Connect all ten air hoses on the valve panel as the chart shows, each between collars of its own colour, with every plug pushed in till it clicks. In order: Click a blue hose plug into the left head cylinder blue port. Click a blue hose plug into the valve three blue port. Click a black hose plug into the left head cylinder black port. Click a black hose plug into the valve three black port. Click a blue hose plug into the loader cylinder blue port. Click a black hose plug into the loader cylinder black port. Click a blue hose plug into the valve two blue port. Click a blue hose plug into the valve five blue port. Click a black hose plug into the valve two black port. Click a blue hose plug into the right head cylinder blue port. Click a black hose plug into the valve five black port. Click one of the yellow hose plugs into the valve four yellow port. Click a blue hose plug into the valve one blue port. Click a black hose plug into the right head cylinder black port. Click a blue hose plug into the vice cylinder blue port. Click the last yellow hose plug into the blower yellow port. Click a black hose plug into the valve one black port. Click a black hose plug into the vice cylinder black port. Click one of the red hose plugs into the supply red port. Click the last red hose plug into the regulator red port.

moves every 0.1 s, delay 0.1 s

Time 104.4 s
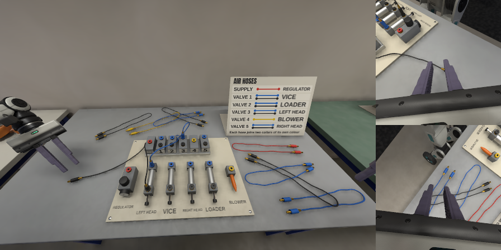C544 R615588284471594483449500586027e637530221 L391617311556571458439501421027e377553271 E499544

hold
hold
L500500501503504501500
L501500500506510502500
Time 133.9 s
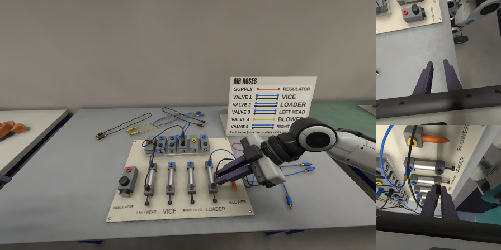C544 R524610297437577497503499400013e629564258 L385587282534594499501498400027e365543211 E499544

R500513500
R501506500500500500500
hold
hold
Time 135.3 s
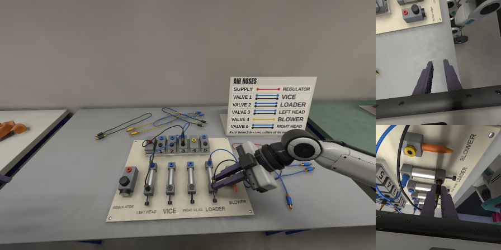C544 R524617297437577497504500400013e629567257 L385587282534594499501498400027e365543211 E499544

R500508500
R500510500
R500511500
R500513500
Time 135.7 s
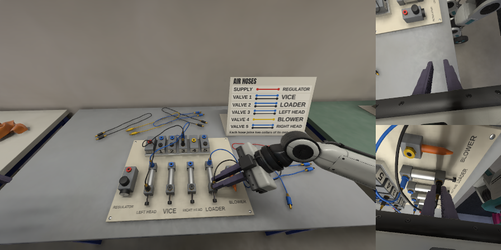C544 R524618297436577498504500400013e629567257 L385587282534594499501499400027e365543211 E499544

R500512500
R500500500500500499500
hold
hold
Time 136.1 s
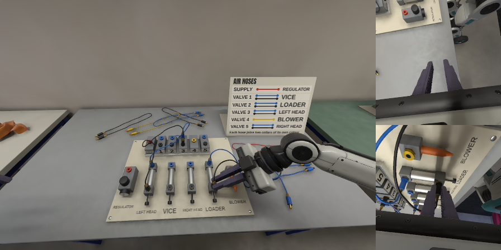C544 R524619297436577497504500400013e629567256 L385587282534594499501498400027e365543210 E499544

hold
hold
hold
R500500500500501499515
R500500500500501499514
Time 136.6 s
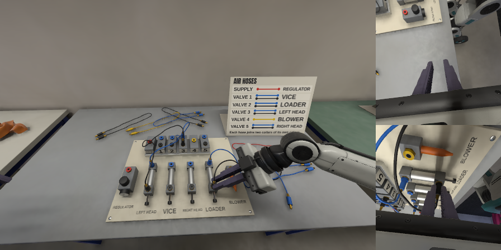C544 R524619297436577498504500400013e629567257 L385587282534594499501498400027e365543211 E499544

hold
hold
hold
hold
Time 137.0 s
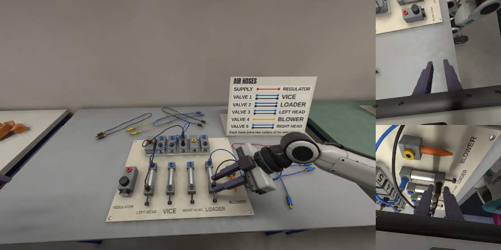C544 R524619297437577498503500400027e629567257 L385587282534594499501498400027e365543211 E499544

R501499500
R503494500
R508487501
R514480501498501499500
R518476500494503498500
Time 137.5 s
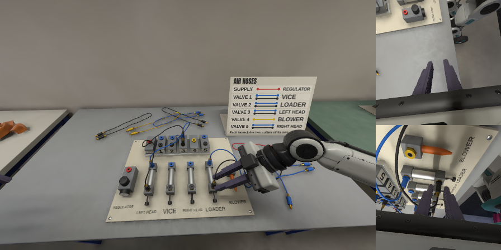C544 R528613297437578498502499400027e631564255 L385587282534594499501498400027e365543211 E499544

R522475501489507497500
R526478501483511495500
R530484501477515493500
R532488501474518491500
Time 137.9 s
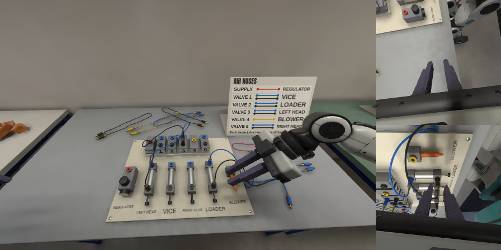C544 R537604298441580490489479403027e632558255 L385587282534594499501498400027e365543211 E499544

R535492501473519489500
R537495501473520488500
R538498501474520486500
R539501501474519484500
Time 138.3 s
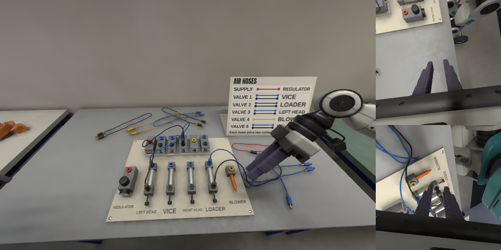C544 R553601298449582473456448427027e632556257 L385587282534594499501498400027e365543211 E499544

R539503501475519483500
R539505501477519482500
R539508501478519480500
R538510501478519478500e495498511
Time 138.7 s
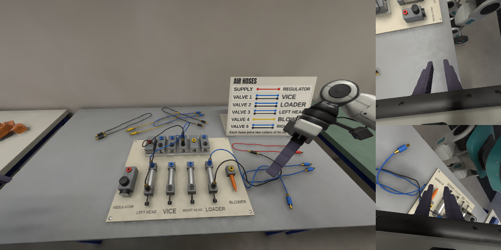C544 R571602299459580457425443466027e630556261 L385587282534594499501498400027e365543211 E499544

R537513501479519477500e495492513
R535516501481518476500e494492514
R532519501482517476500e493490515
R527521501484516477500e491492518
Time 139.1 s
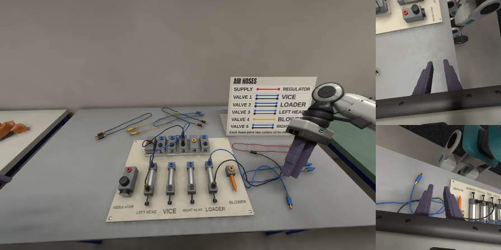C544 R587608299471576442405469506027e628553267 L385587282534594499501498400027e365543211 E499544

R520522500487513479500e490497517
R513521500491509484500e491502513
R507516500496505491500e495500508
R503510500498502496500
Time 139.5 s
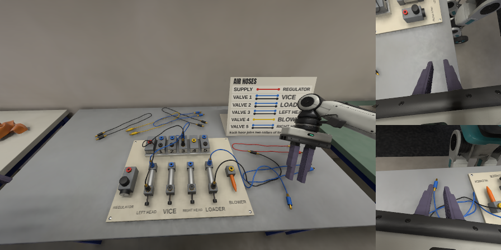C544 R594617299480571432404498527027e624552273 L385587282534594499501498400027e365543210 E499544

R501504500500501498500
hold
hold
hold
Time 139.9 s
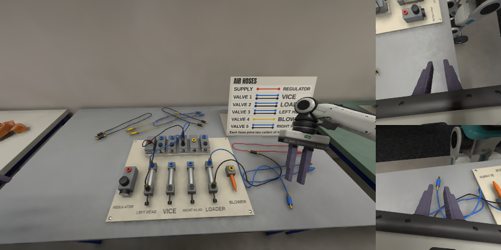C544 R595618299481571432404501528027e624552273 L385587282534594499501498400027e365543211 E499544

R499504496
R497509490
R495514483500501501500
R494517480
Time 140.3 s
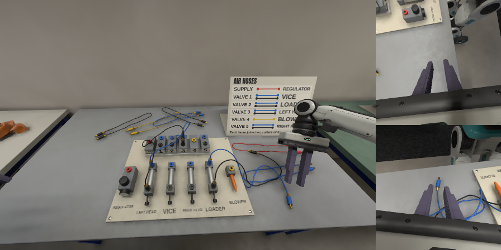C544 R594621296481571432404501528027e626553270 L385587282534594499501498400027e365543211 E499544

R495517481499501501500
R496516485
R497514490
R498511495
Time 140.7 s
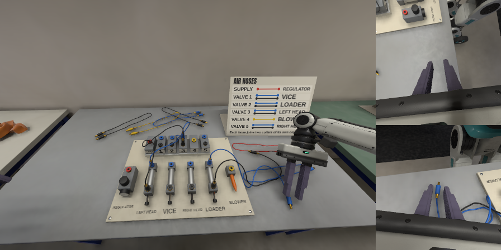C544 R592629288479570432404500529027e627555267 L385587282534594499501498400027e365543211 E499544

R499508498
R500506499
R500504500
hold
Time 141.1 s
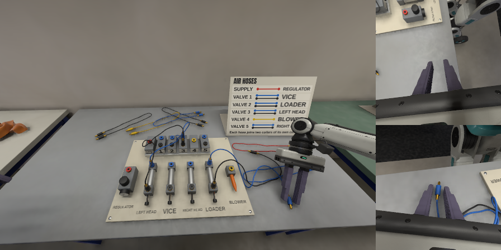C544 R592631287479570432404500529027e627556267 L385587282534594499501498400027e365543211 E499544

hold
R500502500501500500473
hold
hold
hold
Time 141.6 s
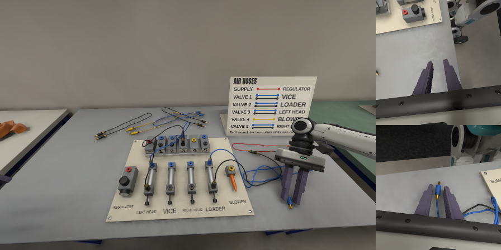C544 R592631287479570432404500529027e627556267 L385587282534594499501498400027e365543211 E499544

hold
hold
hold
hold
R500495500
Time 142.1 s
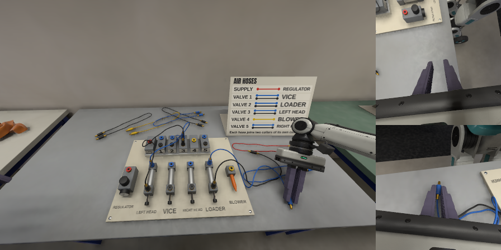C544 R592631287479571432404500529012e627556267 L385587282534594499501498400027e365543211 E499544

R499487501
R497474502503500500500
R493464504505499500500
R485458509509499501500
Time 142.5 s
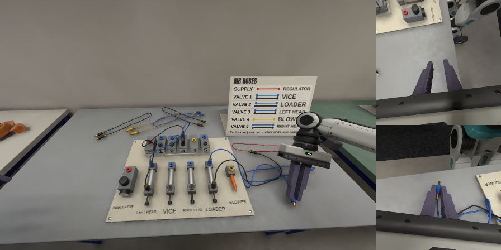C544 R590621288480574436404499529012e630552264 L385587282534594499501498400027e364543211 E499544

R477456513513499501500e506481492
R469457517517499501500
R462460521519498501500
R457466524519498501500
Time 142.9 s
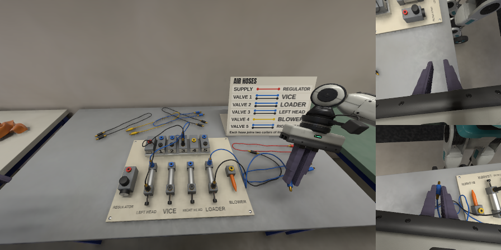C544 R577602296481588456404491525012e631545263 L385587282534594499501498400027e365543211 E499544

R453472527519498501500
R450477528519498500500
R448481529519498500500e482488528
R447485530520498500500e479487529
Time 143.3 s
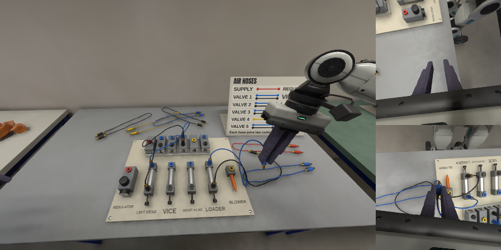C544 R555591308483597483403486518012e624540274 L385587282534594499501498400027e365543211 E499544

R446488530520498499500
R445492531520497498500
R445495532520497498500
R445498532520498498500
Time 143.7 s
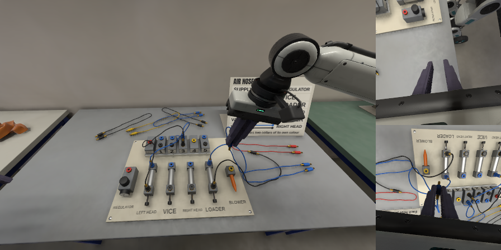C544 R530587322486598512402485509012e609536289 L385587282534594499501498400027e365543210 E499544

R445501531520498497500e455491529
R445505531520497497500e450492526
R446508532521497496500e449494522
R448512531521498495500
